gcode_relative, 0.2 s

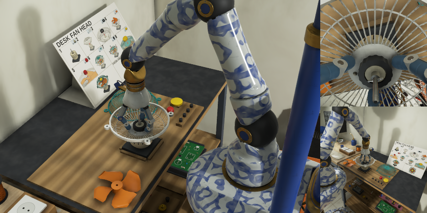R 454 -39 113, 0 1 -100, -70 -71 0, 57, tips 0 -37 146, 31 18 146, -31 18 146. Base. Camera -107 801 960, 39 -69 -61, -88 -47 -4

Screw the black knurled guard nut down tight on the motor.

G91 G1 X0.2 Y-2.5 Z0.4 A-0.1 B-0.5 C17.4 S58.6
